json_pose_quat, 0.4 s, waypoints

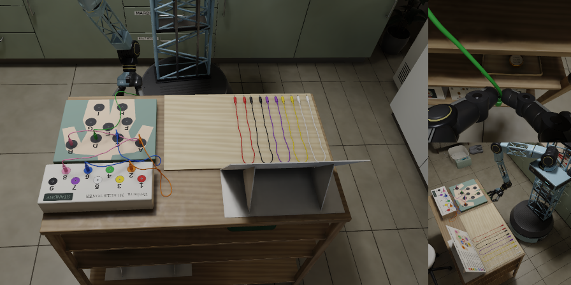R 456 -320 614, 71 -9 -70, -14 -99 -2, 1, tips 0 -13 176, 30 95 176, 0 11 178, -30 95 176. Base. Camera 1691 -246 1970, -58 16 -80, 19 98 6
{"arm": {"position": [0.456, -0.320, 0.614], "rotation": [0.019, 0.920, -0.066, 0.386], "gripper": 0.001, "thumb": [0.000, -0.013, 0.176], "index": [0.030, 0.095, 0.176], "middle": [0.000, 0.011, 0.178], "ring": [-0.030, 0.095, 0.176]}, "base": [0.000, 0.000, 0.000]}

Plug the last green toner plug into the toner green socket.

{"arm": {"position": [0.462, -0.354, 0.767], "rotation": [0.018, 0.920, -0.065, 0.387], "gripper": 0.000, "thumb": [0.000, -0.006, 0.172], "middle": [0.000, -0.002, 0.173]}}
